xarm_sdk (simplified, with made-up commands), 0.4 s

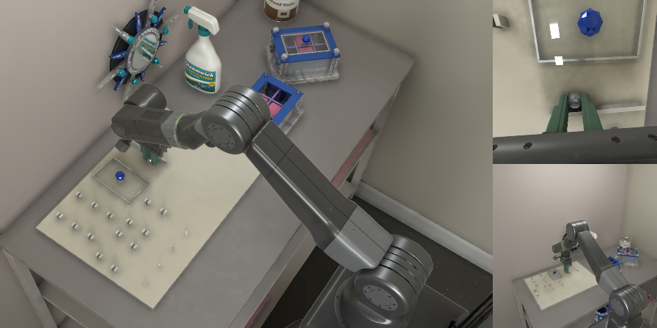R 731 -57 23, 0 0 -100, 100 0 0, 17. Base. Camera 78 642 1445, 26 -49 -83, -82 -57 8
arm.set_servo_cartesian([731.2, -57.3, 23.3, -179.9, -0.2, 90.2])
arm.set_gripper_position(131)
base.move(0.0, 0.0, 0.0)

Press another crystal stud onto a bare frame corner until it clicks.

arm.set_servo_cartesian([730.8, -58.4, 47.4, -179.9, -0.2, 90.2])
arm.set_gripper_position(0)
